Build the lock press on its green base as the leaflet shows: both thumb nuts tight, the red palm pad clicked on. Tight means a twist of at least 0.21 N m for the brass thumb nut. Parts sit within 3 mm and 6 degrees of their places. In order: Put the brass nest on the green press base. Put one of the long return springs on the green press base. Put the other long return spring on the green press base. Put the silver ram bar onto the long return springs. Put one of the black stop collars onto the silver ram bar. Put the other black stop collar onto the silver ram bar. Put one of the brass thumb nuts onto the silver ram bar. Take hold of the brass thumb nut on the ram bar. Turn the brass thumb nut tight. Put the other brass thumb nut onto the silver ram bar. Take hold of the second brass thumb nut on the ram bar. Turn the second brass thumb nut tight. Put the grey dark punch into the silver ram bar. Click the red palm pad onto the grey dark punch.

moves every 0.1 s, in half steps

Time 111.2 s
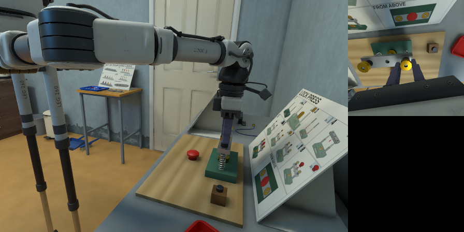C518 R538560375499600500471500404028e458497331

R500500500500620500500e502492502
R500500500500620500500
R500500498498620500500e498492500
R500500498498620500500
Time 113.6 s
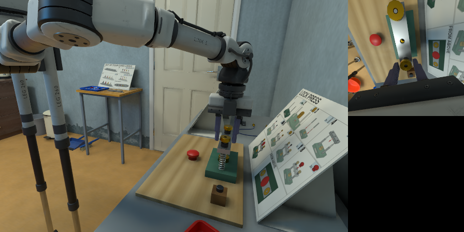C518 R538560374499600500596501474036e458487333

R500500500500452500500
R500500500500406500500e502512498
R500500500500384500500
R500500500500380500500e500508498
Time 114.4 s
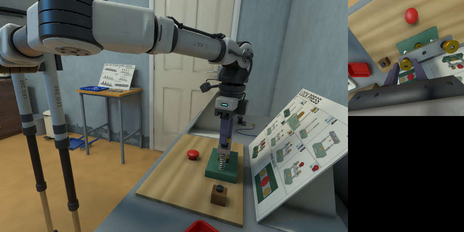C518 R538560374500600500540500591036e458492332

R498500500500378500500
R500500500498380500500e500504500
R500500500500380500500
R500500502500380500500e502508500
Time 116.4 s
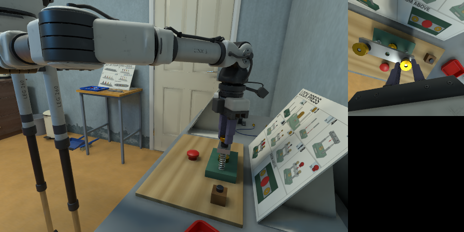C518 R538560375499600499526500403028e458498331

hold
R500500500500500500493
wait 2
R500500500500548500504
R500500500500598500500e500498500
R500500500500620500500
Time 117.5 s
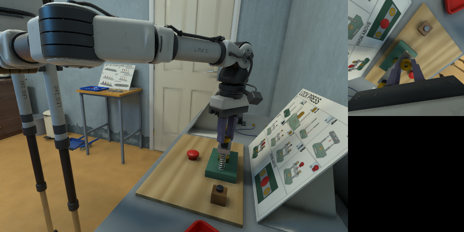C518 R538560375499600500413499451028e458497331

R500500498500620500500e500492500
R500500498500620500500
R500500498498622500500e500490502
R500500498498622500500
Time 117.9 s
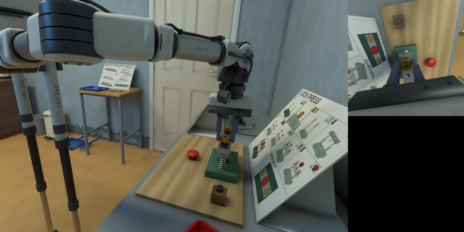C518 R538560375499600500406499535028e458495331

R500500498498620500500e500490502
R498500498498620500500
R498500498498620500500e500488502
R498500498500622500500
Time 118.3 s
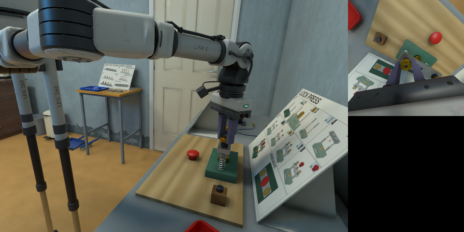C518 R538560375499600500466500594028e458494331

R498500500500622500500e500486502
R498500500498620500500
R498500500500620500500e502484504
R498500500500620500500
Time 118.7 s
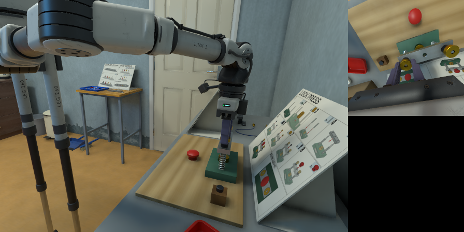C518 R538560375500600500541500591028e458492332

R498500500500620500500
R498500500500620500500e502488504
R498500500500620500500
R500500500500620500500e502484506
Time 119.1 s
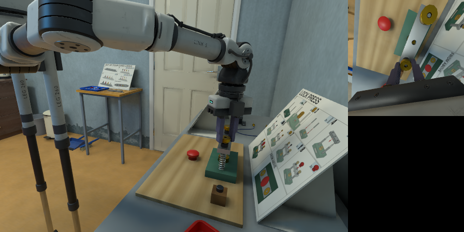C518 R538561374499600500599501517028e458489332

R500500500500614500510
R500500500500574500508
hold
hold
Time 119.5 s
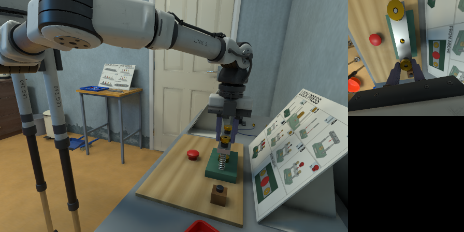C518 R538561374499600500596501474036e458488333

hold
hold
R500500502500492500500
R500500502500452500500e500502500
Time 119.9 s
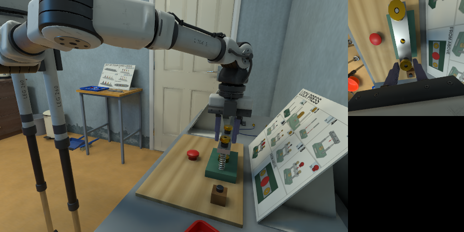C518 R538561375499600500598501479036e458488333

R500500500500408500500
R500500500500384500500e498508496
R500500500500380500500
R500500500500380502500e498508498
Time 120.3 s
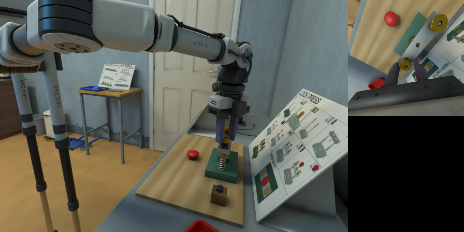C518 R538560375500600500582500557036e458490332

R500502500500380502500
R500500500500380500500e498512496
R500500500500380500500
R500500498500378500500e500508498
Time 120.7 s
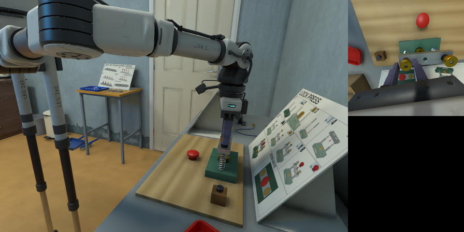C518 R538560375499600500509500600036e458493332

R500500500500378500500
R500500500500380500500e502506500
R500500500500380500500
R500500500500380500500e502508500
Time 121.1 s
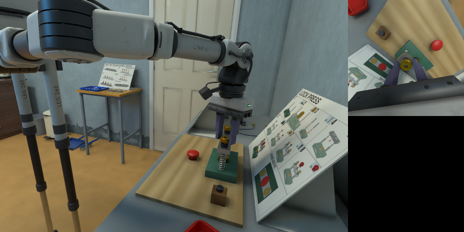C518 R538560375499600500429500570036e458495331

R500502500500380500500
R500500500500380500500e500502500
R500500500500380500500
R500500500500380500500e500504500
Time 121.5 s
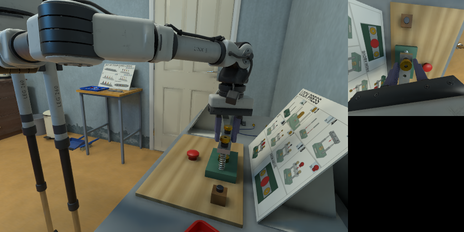C518 R538560375499600500400499491036e458496331

R500500500500380500500
R500500500500380500500e500502500
R500500500500378500500
R500500500500378500500e500502500
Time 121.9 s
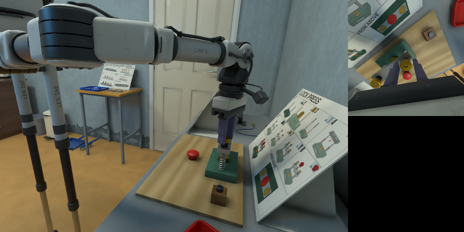C518 R538560375499600500443499418036e458497331

R500502500500380500500
R500500500500380500500e500500500
R500500500500388500487
R500498500500428500500
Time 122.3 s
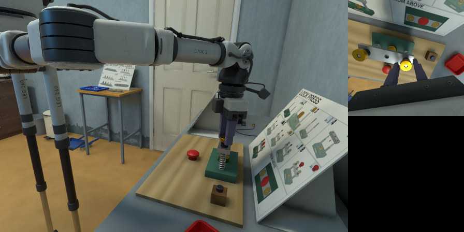C518 R538560375499600499521500402036e458498331

R500500500500472500500
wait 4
R500500500500500500493
hold
hold
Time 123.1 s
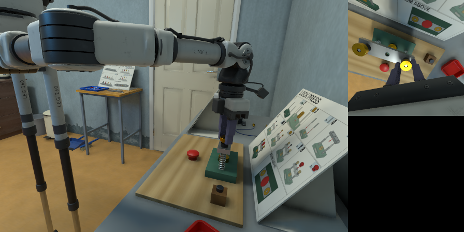C518 R538560375499600499526500403028e458499331

R500500500500548500504e496496498
R500500500500598500500
R500500500500620500500e502494502
R500500500500620500500
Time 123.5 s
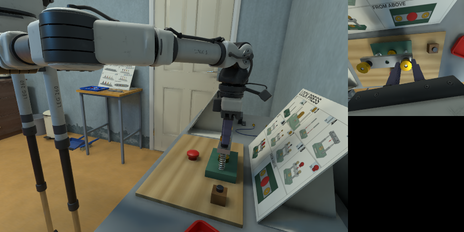C518 R538560375499600500471499404028e458498331

R500500500500620500500e496492498
R500500500500620500500
R500500500500620500500e502492502
R500500500498620500500
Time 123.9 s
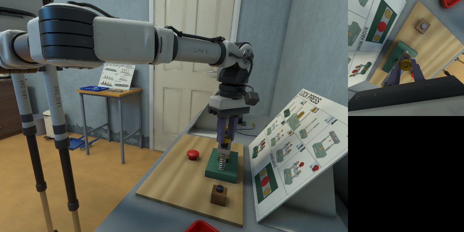C518 R538561375499600500413499451028e458497331

R500500500498620500500e498494500
R500500500500620500500e502492502
R500500500500622500500
R500500500500622500500e498490500
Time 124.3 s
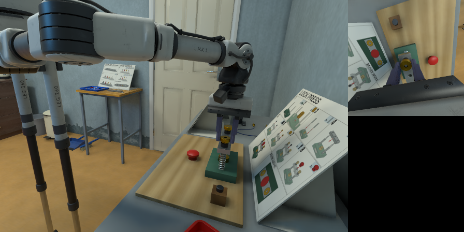C518 R538561375499600500406499535028e458496331

R500500500500620500500
R500500500498620500500e500492502
R500500500498620500500e500492502
R500500500500620500500e500488502
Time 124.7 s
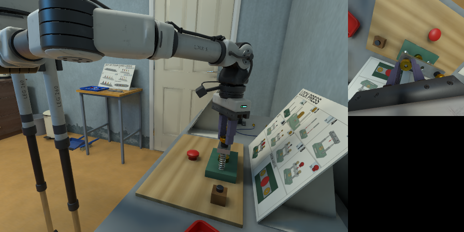C518 R538561375499600500477500597028e458494332

R500500500500622500500
R500500500498622500500e498488502
R500500500498620500500
R500500500500620500500e502486504
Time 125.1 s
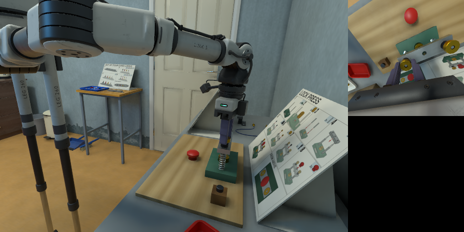C518 R538561375499600500560500580028e458492332

R500500500500620500500
R500500500500620500500e500484504
R500500500500622500500
R500500500500614500510
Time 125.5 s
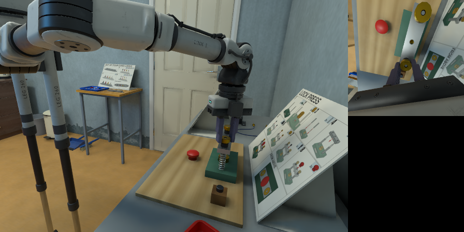C518 R538561375499600500600501506028e458489332

R500500500500572500508e502490504
R500500500500528500500
hold
hold
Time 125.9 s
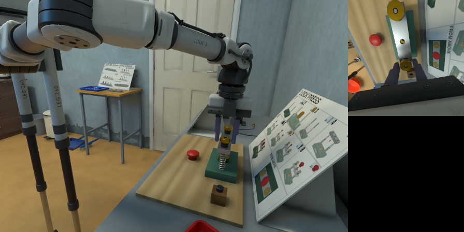C518 R538561375499600500596501473036e458488333

hold
R500500500500492500500
R500500500500450500500
R500500500500406500500e502512498
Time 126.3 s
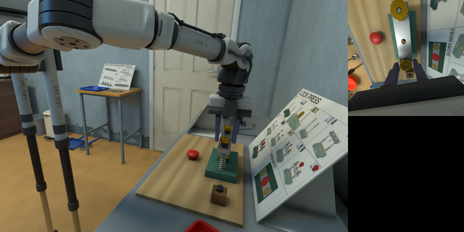C518 R538561375499600500599501487036e458489333

R500500500500384500500
R500500500500380500500e500510498
R500500500500380500500
R500500498500380500500e500508498
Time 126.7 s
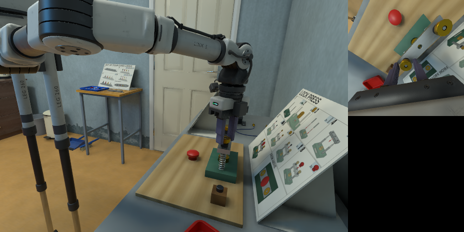C518 R538561375499600500582501558036e458491332

R500502498500380500500
R500502500500380500500e500510498
R500500500500380500500
R500498500498380500500e500504500
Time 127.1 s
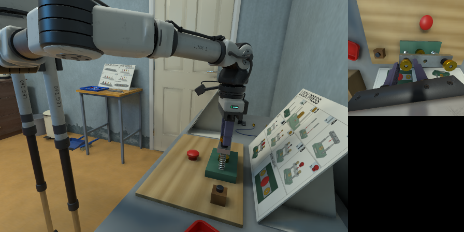C518 R538561375499600500498500600036e458494331

R500500500500380500500
R500500502500380500500e498506498
R500502500500380500500
R500500500500378500500e500502500
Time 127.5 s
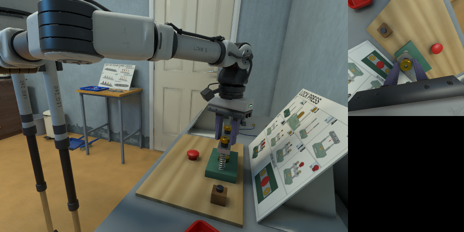C518 R538561375500600500422500563036e458495331

R500500500500378500500
R500500500500380500500e500502500
R500500500500380500500
R500500500500380500500e498506498
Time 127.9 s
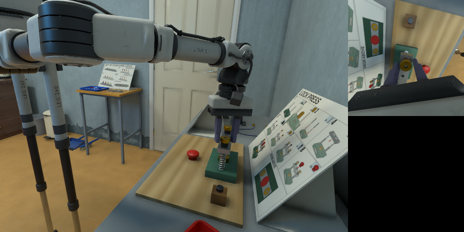C518 R538561374499600500400499491036e458496331

R500500500500380500500
R500500500500380500500e500504500
R500500500500380500500
R500500500500380500500e500502500
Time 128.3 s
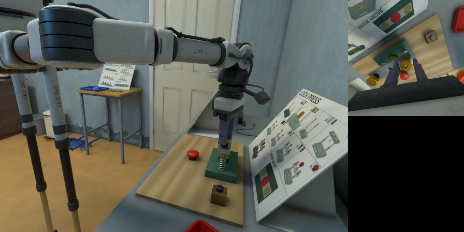C518 R538561375499600500452499412036e458498331

R500500500500380500500
R500500500500386500482e500502500
R500500500500428500500
R500500500500472500500
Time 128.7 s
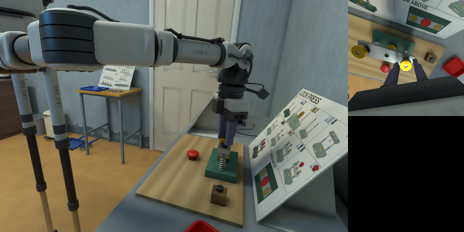C518 R538561375499600499524500403036e458498331

hold
hold
hold
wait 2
R500500500500546500500
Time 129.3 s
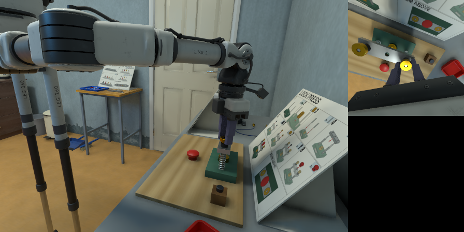C518 R538561375499600500523500403028e458499331

R500502500500592500500e500498500
R500502500500612500500
R500502500500612500500e496492498
R500502500500614500500
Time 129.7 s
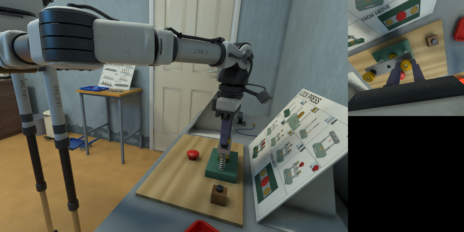C518 R538561375499600500446499416028e458498331

R500502500500614500500e502492502
R500502500498614500500
R500502498498614500500e498490500
R500502498500614500500
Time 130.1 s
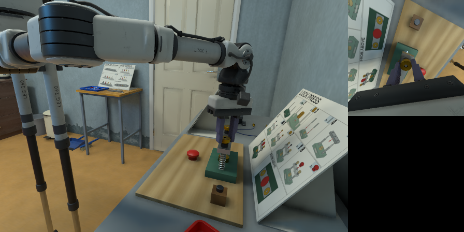C518 R538561375499600500402499482028e458497331

R500502498500614500500
R500502500498614500500e500492502
R500502500498612500500
R500502500500612500500e498490500
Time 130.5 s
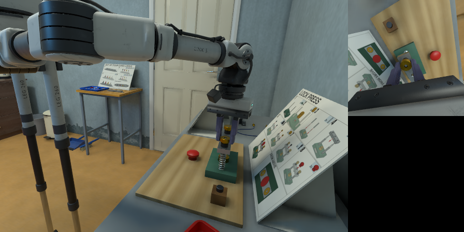C518 R538561375499600500414499551028e458495331

R500502498500614500500
R500502498500614500500
R500500500500614500500e498492500
R500500500500614500500
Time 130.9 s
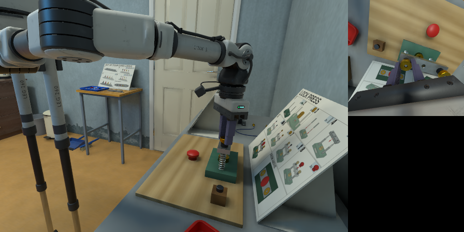C518 R538561375499600500490500599028e458494331

R498500500500608500500e498488500
R498500500500582500500
R498500500500552500500
R500500500500536500500
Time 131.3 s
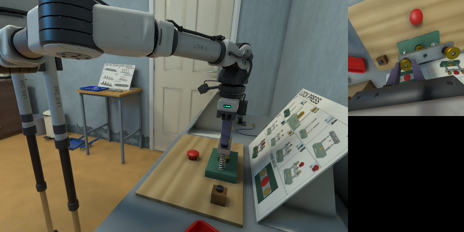C518 R538561375499600500541500591028e458493332

R500500500500532500500
R500500500500532500500e500492502
R500500500500532500500
R500500500500526500500
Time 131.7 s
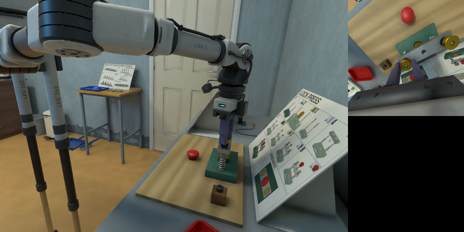C518 R538561375499600500558500581028e458492332

R500500500500518500500
R500500500500512500500
R500500500500512500500
R500500500500512500500
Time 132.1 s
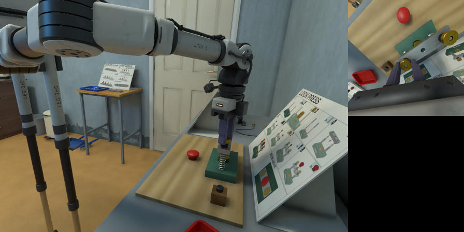C518 R538561375499600500566500575028e458492332

R500500500500498500500
hold
hold
hold
hold
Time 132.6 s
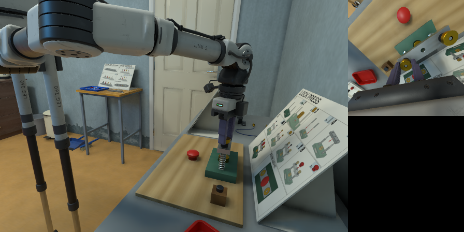C518 R538561375499600500566500575028e458492332

R500500500500512500500
R500500500500524500500
R500500500500520500500
hold
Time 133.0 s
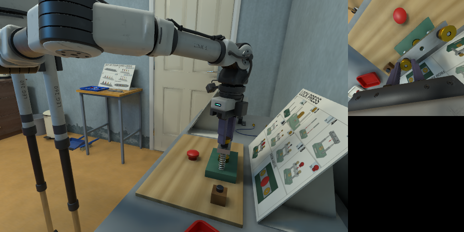C518 R538561375499600500573500568028e458492332

hold
R500500500500504500513
hold
R500500500500502500500
hold
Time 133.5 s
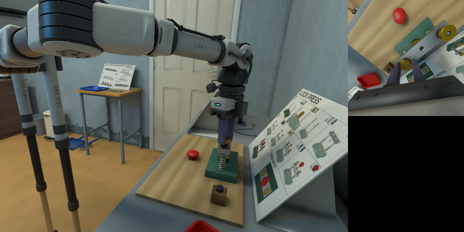C518 R538561375499600500574501568032e458492332

hold
hold
R500498500
R498484500502496500500
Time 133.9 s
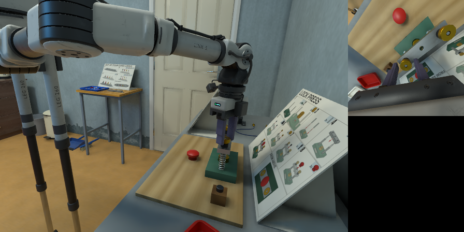C518 R538561375499600500574500567041e458492332

R494470500502486502500
R482468497506460508500e494488496
R470476493509432516500e496498496
R467486481511416520500e500506498
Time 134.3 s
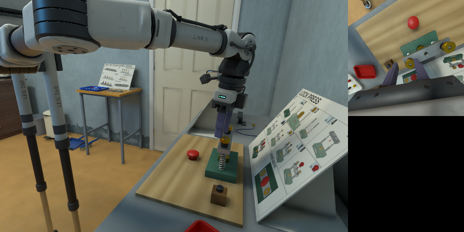C518 R533555373491600504546501589041e457490331

R469492475509412522500e508510506
R471498471505410524500e515510516
R475502469501410526495e519506525
R479506465495410524500e517500525
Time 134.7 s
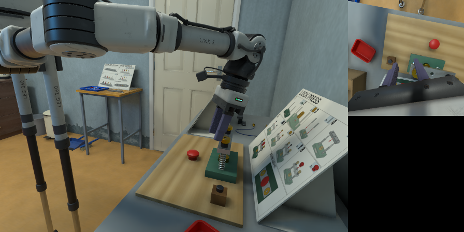C518 R528555367473596495483500599040e459492333

R483508463493410522500e515496522
R487510464489410522500e511476524
R489510464485410520500e507466520
R493510464481410517500e500470510
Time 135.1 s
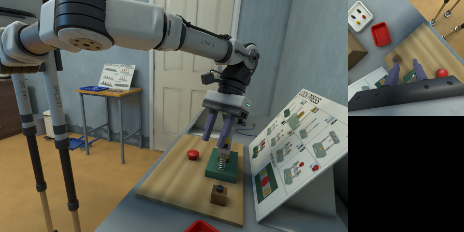C518 R525557359471590468427500568036e462488338

R495514464480410515500e496480500
R501516466478410511500e488478490
R503516468476412507500e481474481
R505516470476412503500e473480469
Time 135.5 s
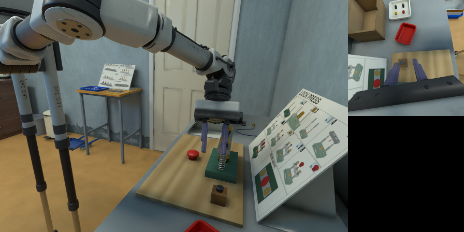C518 R525560352495581442400500509036e459483336

R507520472476410501500e465480461
R509522474476410497500e459474459
R511524478478412493500e452482450
R510526484480412489500e440502436
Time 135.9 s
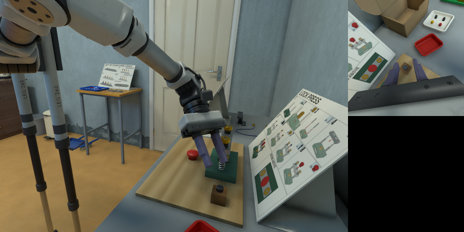C518 R527564348537571440415499447036e451479327

R512530488482412485500e430524426
R512532494485412484500
R510530500489418482500
R506526504493434484500
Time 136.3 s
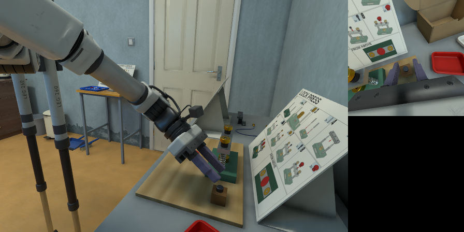C518 R529570348574559468461499408036e436483313

R504522504496454488500
R504512502498476494500
R502504500500492498500
hold
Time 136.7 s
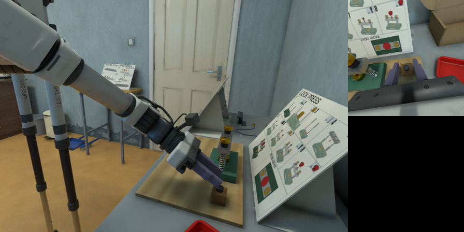C518 R530573348581555479476499403036e430485309

hold
R508516500502502500500
R514530502504502498500
R514534502
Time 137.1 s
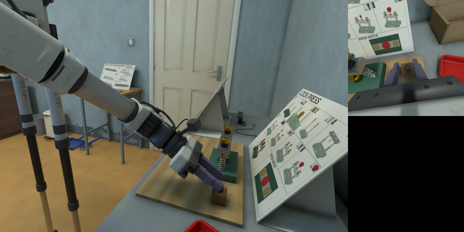C518 R531576349581555480475501403036e431489309

R510526500
R504514500
hold
hold
R500500498500500500476
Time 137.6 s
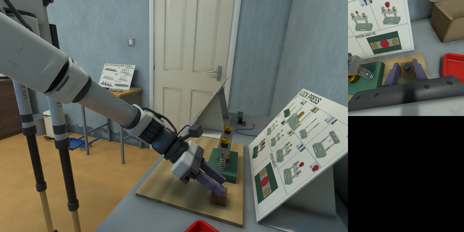C518 R532579349581555480475501403036e432492309

hold
R500500500
hold
hold
hold
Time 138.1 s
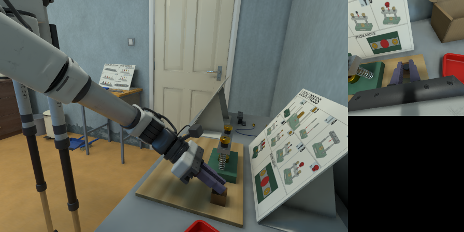C518 R532579349581555480475501403016e432492309

R500500500500500500495
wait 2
R500480500
R500460500
R498446502
